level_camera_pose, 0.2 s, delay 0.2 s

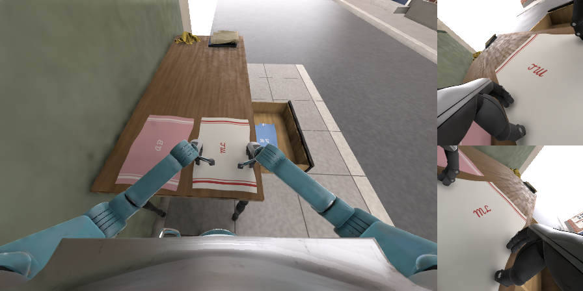R 144 585 333, 0 100 1, 1 -1 100, 50, tips 15 14 125, 21 79 125, 4 79 125. L -91 585 348, 0 100 1, -2 1 -100, 50, tips 15 -14 124, 21 -79 125, 4 -79 125. Base. Head 0 55. Camera 1400, 0 82 57, 100 0 0
R536646333500600501501499600050t500500500i500500500m500500500 L477646337500600501498501400050t500500500i500500500m500500500 B500500500 E500500

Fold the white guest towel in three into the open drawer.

R536647333500600501501499600030t500505500i500495500m500495500 L477647337500600501499501400040t500495500i500505500m500505500
